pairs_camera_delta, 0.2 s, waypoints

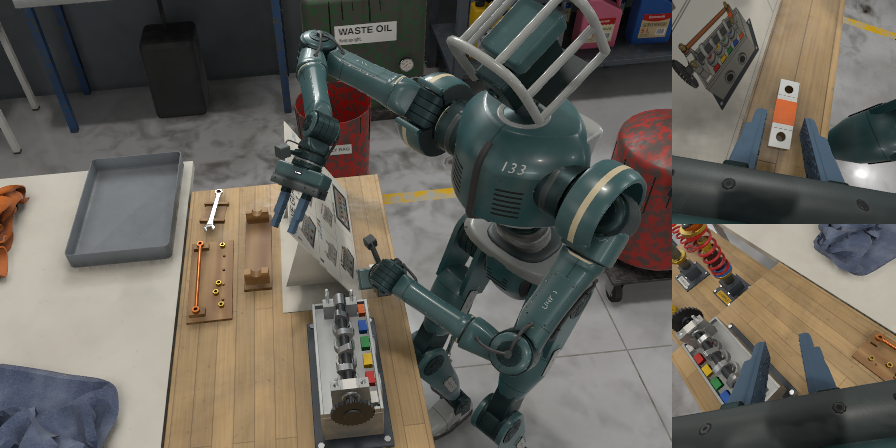R -104 1 1363, -36 93 -2, -86 -32 40, 30. L 100 128 1635, -5 8 100, 99 -13 6, 34. Base. Camera 1257, -5 -73 -68

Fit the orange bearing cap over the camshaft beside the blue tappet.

R: position x=+0 y=+0 z=+0 | L: position x=+0 y=+9 z=+13 rotation rx=-0.1 ry=-0.4 rz=-0.4 | base forward=+0 left=+0 turn_left=+0.0
